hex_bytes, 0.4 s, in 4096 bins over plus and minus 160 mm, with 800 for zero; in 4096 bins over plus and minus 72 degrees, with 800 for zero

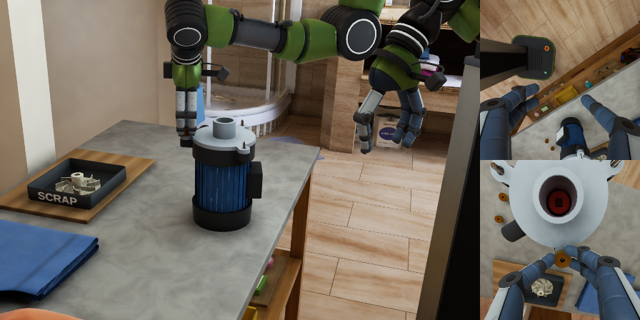R -96 376 1082, 0 100 0, 6 0 -100, 14, tips 0 -15 145, 12 15 145, -12 18 146. L 247 304 840, 0 100 0, -85 0 -53, 63, tips 0 41 145, 12 -39 146, -12 -40 146. Base. Camera 588, 1 38 92, 100 -4 0

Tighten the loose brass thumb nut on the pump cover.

7F8800800800800800E0780073684B80088B82C8008B983B8047FF8008008008007DD800800800800800800800800800800800800
